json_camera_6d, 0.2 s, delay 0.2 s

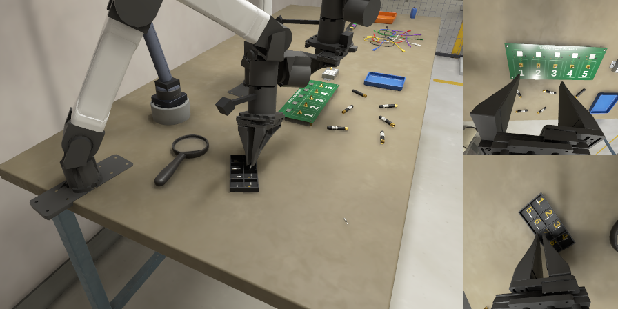R 39 10 693, -3 97 25, -89 -14 43, 8. L 195 -212 875, 2 79 61, 61 -50 62, 75. Camera 436, -2 -82 -57
{"right": {"position": [0.039, 0.010, 0.693], "rotation": [-0.447, 0.213, -0.869, -0.894, -0.139, 0.425], "gripper": 0.008}, "left": {"position": [0.195, -0.212, 0.875], "rotation": [-0.793, -0.359, 0.491, 0.608, -0.498, 0.618], "gripper": 0.075}}

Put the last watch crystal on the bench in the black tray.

{"right": {"position": [0.072, 0.013, 0.668], "rotation": [-0.764, 0.167, -0.623, -0.637, -0.347, 0.688], "gripper": 0.008}, "left": {"position": [0.195, -0.212, 0.874], "rotation": [-0.793, -0.359, 0.492, 0.609, -0.498, 0.618], "gripper": 0.075}}
